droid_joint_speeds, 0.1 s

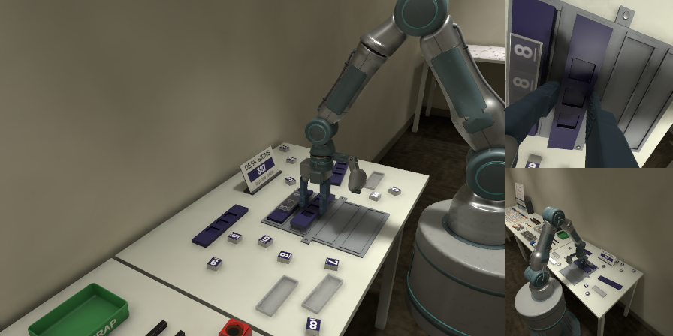R joints -11 27 126 3 31 -86, 434 83 33, -7 1 -100, -99 -7 7, 47. Torso joints 75. Base. Camera -32 1035 678, 54 -72 -44, -80 -60 -1

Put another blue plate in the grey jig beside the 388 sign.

[0.00, 0.07, 0.00, 0.01, -0.07, -0.01, 0.57, 0.000, 0.000, 0.000, 0.00]
